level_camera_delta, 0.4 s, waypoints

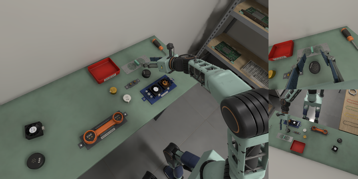R 182 631 588, -48 66 58, 77 -1 64, 63. Base. Camera 722, 13 84 52, 99 -15 0

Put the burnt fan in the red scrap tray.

R608512399501500501500 B500500500
